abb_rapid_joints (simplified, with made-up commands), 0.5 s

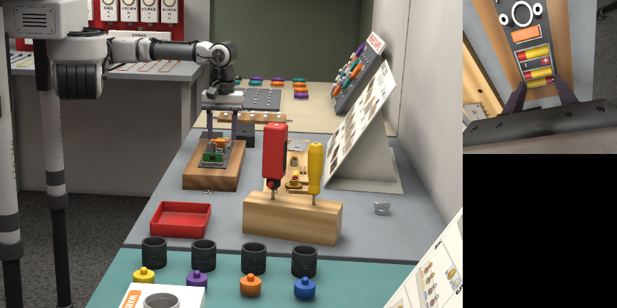R joints -103 91 87 120 -92 -91 74, 547 292 926, 0 0 -100, -100 1 0, 53. Torso joints 647. Base. Camera 719 -1506 1405, -8 96 -28, 100 9 2
MoveAbsJ [-103.4,91.5,87.4,119.6,-92.4,-91.4,74.2], v10, fine, tool0;
g_MoveTo 53.4;
Set_torso [647.3];
Set_base [0.0,0.0,0.0];

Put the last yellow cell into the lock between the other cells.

MoveAbsJ [-98.3,93.3,84.7,118.7,-95.3,-93.0,59.3], v100, fine, tool0;
Set_base [-0.1,0.0,0.0];
